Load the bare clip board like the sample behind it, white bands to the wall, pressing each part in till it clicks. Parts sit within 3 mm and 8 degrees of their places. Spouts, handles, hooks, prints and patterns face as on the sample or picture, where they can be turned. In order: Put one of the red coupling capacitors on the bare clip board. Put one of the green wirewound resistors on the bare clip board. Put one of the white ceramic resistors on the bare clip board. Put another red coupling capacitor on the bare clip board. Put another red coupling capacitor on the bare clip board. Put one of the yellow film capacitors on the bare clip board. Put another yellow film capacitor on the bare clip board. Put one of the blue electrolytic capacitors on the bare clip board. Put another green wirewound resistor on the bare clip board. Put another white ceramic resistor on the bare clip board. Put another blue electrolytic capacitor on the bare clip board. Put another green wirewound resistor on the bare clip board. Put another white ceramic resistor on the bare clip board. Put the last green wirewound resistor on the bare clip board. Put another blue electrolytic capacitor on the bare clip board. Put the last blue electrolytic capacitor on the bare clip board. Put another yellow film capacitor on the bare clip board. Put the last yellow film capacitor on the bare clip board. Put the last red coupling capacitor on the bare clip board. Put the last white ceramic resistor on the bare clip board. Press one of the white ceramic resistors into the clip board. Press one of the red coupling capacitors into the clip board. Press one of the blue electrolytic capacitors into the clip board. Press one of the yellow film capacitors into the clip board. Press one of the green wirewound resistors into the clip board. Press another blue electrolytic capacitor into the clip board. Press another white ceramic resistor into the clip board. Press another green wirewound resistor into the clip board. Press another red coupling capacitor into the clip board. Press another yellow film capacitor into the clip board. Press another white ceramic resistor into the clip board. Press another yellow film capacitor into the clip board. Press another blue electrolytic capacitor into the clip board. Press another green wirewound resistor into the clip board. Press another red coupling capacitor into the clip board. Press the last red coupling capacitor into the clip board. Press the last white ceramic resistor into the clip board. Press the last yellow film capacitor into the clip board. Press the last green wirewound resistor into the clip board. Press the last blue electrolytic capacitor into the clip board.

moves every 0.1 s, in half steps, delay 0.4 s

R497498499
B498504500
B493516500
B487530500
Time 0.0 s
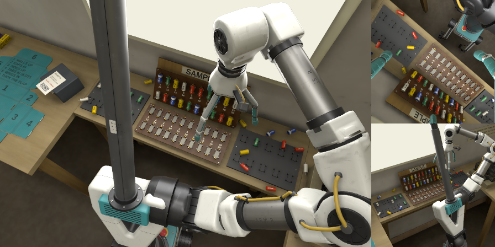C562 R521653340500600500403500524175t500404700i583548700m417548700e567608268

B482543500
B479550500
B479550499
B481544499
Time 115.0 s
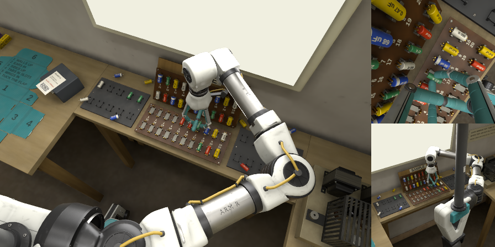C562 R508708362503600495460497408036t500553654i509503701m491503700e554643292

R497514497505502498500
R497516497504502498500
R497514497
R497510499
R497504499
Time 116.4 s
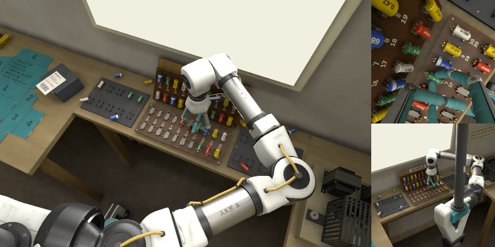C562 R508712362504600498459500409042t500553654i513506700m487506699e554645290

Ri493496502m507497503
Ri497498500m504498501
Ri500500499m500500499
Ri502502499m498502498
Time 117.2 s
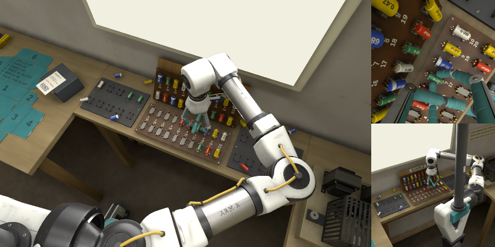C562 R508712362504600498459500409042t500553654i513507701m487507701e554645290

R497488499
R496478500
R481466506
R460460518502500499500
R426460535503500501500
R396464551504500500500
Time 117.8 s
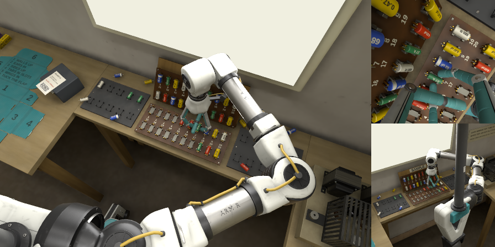C562 R508711362504600498459500409046t500553654i515509700m485509700e554645291

R371472564504498500500
R358476570504498500500e422492616
R351482573504498500500
R349484574506500499500
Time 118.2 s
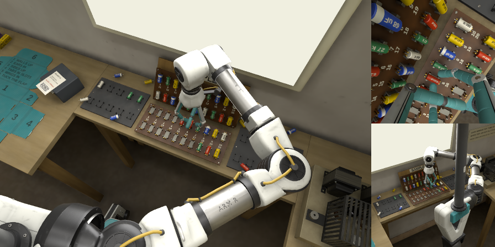C562 R501706366504600498459500409046t500553654i515509700m485509700e552643295

R349488574506500499500
R347490575506500499500
R346494573507498501500
R346498573
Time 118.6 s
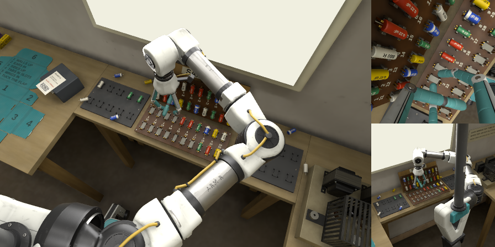C562 R482703376504600500459502409046t500553654i515509700m485509700e541642313

R348500572507498501500
R349502574
R349504574507498501500
R349506574507498501500
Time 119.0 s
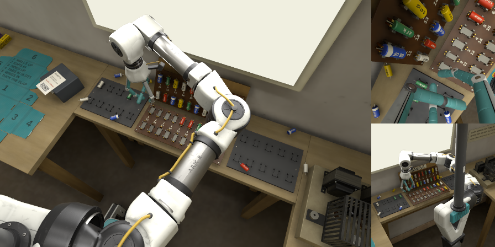C562 R458701388505600503460504409046t500553654i515509700m485509700e523641331

R352512571507500501500
R361516566506500499500
R386522553506500499500
R413526541
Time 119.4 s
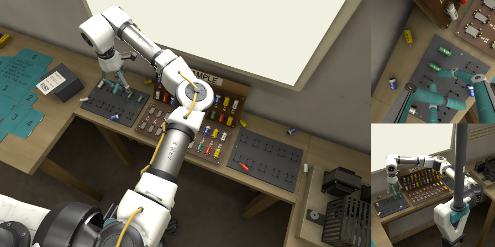C562 R431702402504600505460507408046t500553654i515509700m485509700e500640343

R449520523
R474512511
hold
hold
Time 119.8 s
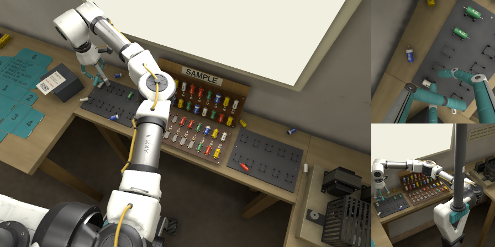C562 R410705413504600508461509409046t500553654i515509700m485509700e476639348

hold
hold
R490508502
R485520505
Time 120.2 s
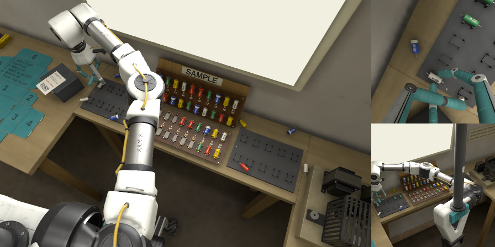C562 R405707415504600509461510409046t500553654i515509700m485509700e469640349

R484528503500498500500
R490530502
R496524500
R497518499
R497510499
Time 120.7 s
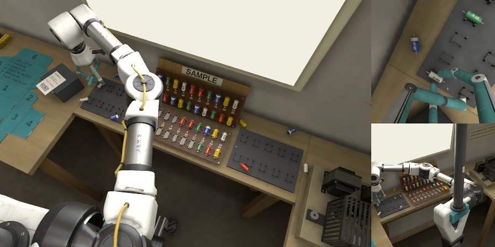C562 R404709416504600509461510409046t500553654i515509700m485509700e468641349

hold
hold
hold
Ri494497500m505497500
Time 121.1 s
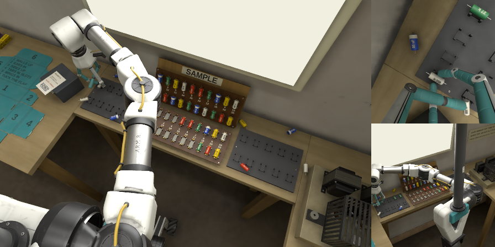C562 R403713416504600509461510408046t500553654i515509700m485509700e466643349

hold
hold
Ri493497498m502499500
Ri491495497m504498499
Ri488494496m505498499
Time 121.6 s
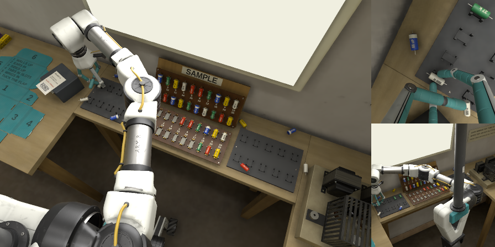C562 R403714416504600509461510408044t500553654i514508700m486508700e466643349

Ri486494495m507498498
Ri485495495m508499498
Ri484496494m509499498
Ri483497494m510500497
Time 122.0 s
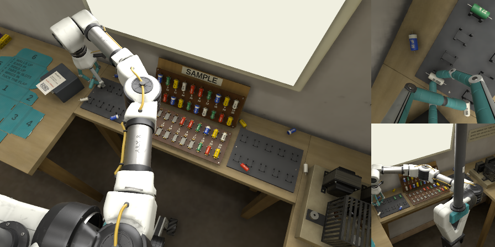C562 R403714416504600509461510408039t500553654i512505700m489505700e466643349

hold
hold
R497492497
R497486497
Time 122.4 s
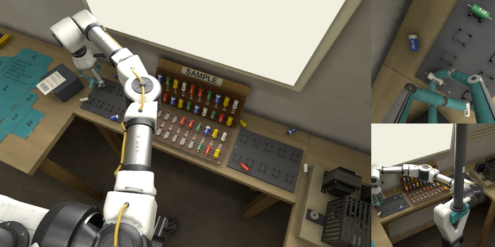C562 R403714416504600509461510408038t500553654i510504700m489505700e466643349

R495476498
R498470496
R514464487i501501500m503500499
R536462473i503503501m507499498
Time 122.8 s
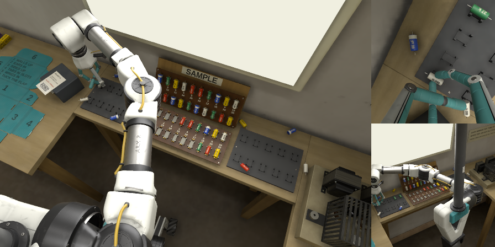C562 R403713416504600509461510408038t500553654i510505700m489505700e466643349

R569460449i504505502m510498497
R596464426i501504501m511498496
R619470409i496502500m510498497
R633478401498500501500i490498497m506499498
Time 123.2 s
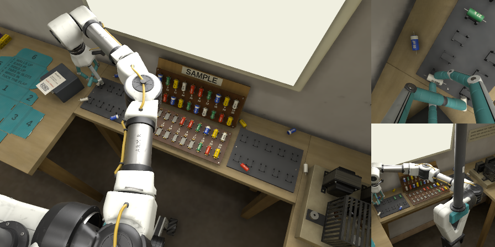C562 R404709415504600509462510408039t500553654i510505699m487506700e467641349

R638482397
R641488393496502500500
R639490394
R639492394496500500500
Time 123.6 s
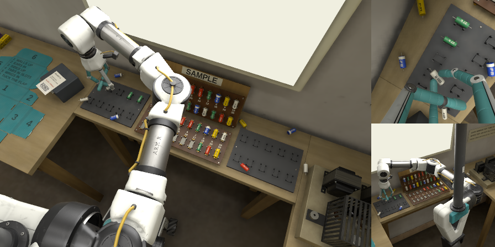C562 R419704405503599510461511408040t500553654i516510702m495504698e486640347

R639494394496500500500
R639498394
R639500394496500500500
R637502395
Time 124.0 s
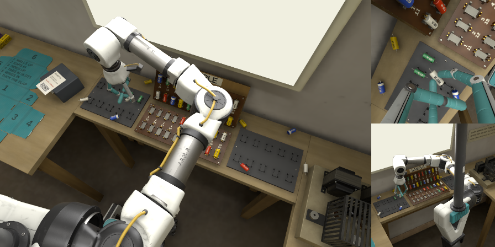C562 R442702388503599510461510409039t500553654i514509701m493504698e513641337

R637504395
R638508397
R634512398
R626516404497500499500
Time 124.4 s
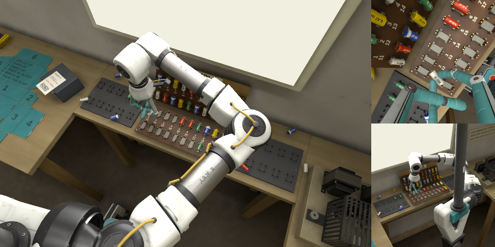C562 R465702372502600508461509408039t500553654i514509701m493504698e535642320

R604522419
R580526438497500499500
R546520462
R522512481497500499500
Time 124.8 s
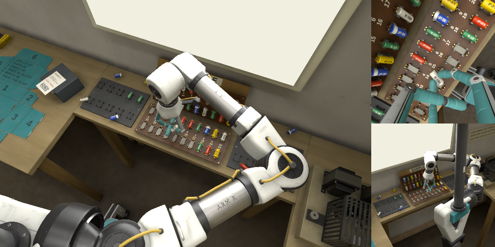C562 R485703357502600508461508408039t500553654i514509701m493504698e552643297

hold
hold
hold
hold
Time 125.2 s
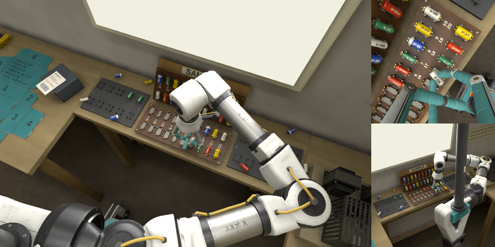C562 R500707346502600507461507408039t500553654i514509701m493504698e559644278

R496498500501488497500e502492495
R493498499502476495500
R493500499504466494500
R493502499504462494500
R493506499502462495500
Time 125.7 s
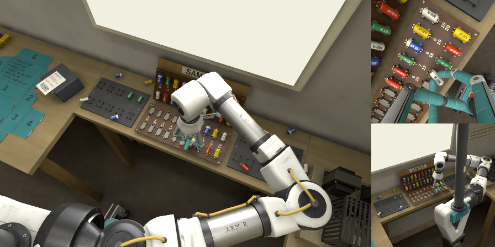C562 R501708346502600506461507408039t500553654i514509701m493504698e559644277

R493508499501464493500
R493510499502474495500
R495512498
R497512497
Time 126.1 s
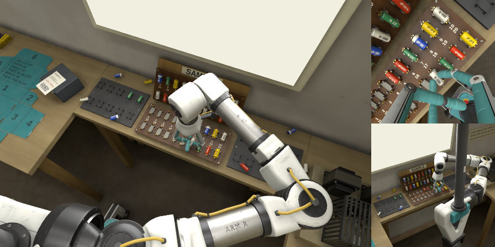C562 R500708346504600508478509403039t500553654i514509701m493504698e559643277

R499510498
hold
hold
R497498499
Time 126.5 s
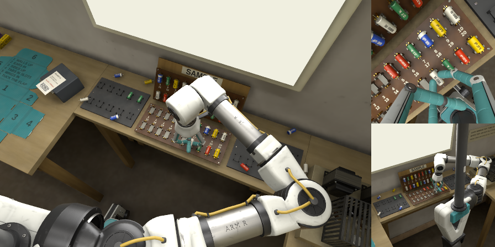C562 R500710346505599510492510401039t500553654i514509701m493504698e559643277

hold
hold
Ri504502500m488507499
Ri505503500m490506498
